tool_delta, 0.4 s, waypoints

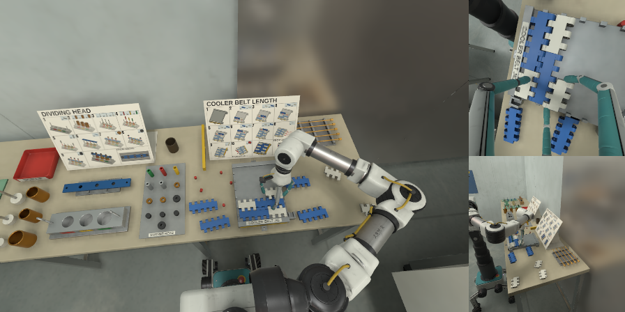R 166 945 329, -5 98 -21, 14 22 97, 84, tips 0 -48 200, 42 24 199, -42 24 199. Base. Head -6 60. Camera 995, 0 87 49, 100 0 0

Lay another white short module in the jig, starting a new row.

R499501508500500500487t500495500i489500499m511501499 B500500500
